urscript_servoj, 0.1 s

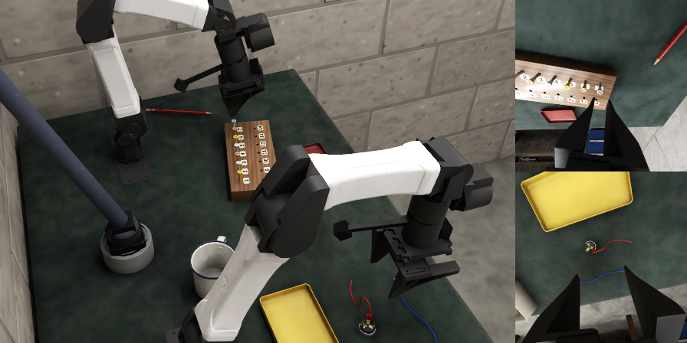R joints 0 28 71 84 91 6, 398 -296 917, -6 -1 -100, 9 100 -1, 75. L joints 9 -8 118 57 91 -6, 308 269 894, 24 -2 -97, 25 97 5, 22. Camera -10 -807 1742, 24 69 -68, 94 -34 0
servoj([0.0041, 0.4912, 1.2384, 1.4690, 1.5803, 0.0974]) # right
rq_move(0) # right
servoj([0.1556, -0.1435, 2.0523, 0.9906, 1.5914, -0.1050]) # left
rq_move(182) # left

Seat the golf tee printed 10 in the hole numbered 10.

servoj([0.1539, -0.1444, 2.0716, 0.9648, 1.5825, -0.1059]) # left
